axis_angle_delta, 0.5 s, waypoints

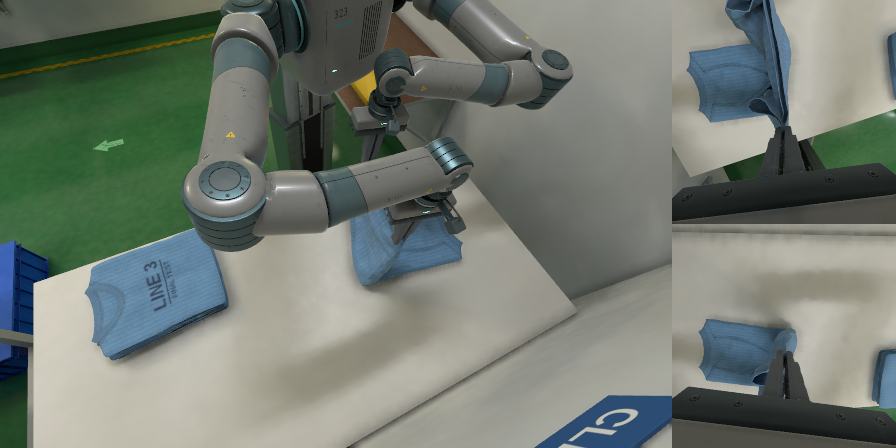R 533 -196 284, -3 -6 -100, -42 -91 6, 5. L 313 -95 284, -3 -6 -100, -42 -91 7, 4. Base. Camera 664 -541 921, -35 34 -87, 64 76 5

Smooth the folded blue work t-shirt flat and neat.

right position: 2.9 6.4 -6.3; rotation: -0.92 0.40 -0.01 5.1; gripper: 0.0
left position: 2.8 6.4 -6.3; rotation: -0.91 0.42 -0.01 5.6; gripper: 0.0
base: 0.0 0.0 0.0
